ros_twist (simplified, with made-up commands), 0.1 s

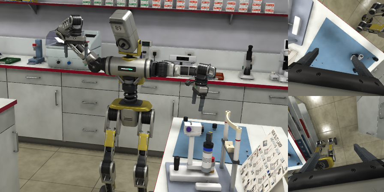R 301 -269 483, 0 0 -100, 0 -100 0, 110. L 370 462 265, -2 -7 -100, -94 -35 5, 106. Base. Camera 2252 458 846, -95 -15 -28, -17 98 4

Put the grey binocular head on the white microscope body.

right_twist: {linear: {x: 0.000, y: 0.000, z: 0.000}, angular: {x: 0.00, y: 0.00, z: 0.00}}
right_gripper: {position: 0.110}
left_twist: {linear: {x: -0.210, y: 0.000, z: -0.111}, angular: {x: -0.03, y: 0.03, z: 0.26}}
left_gripper: {position: 0.106}
cmd_vel: {linear: {x: 0.000, y: 0.000}, angular: {z: 0.00}}
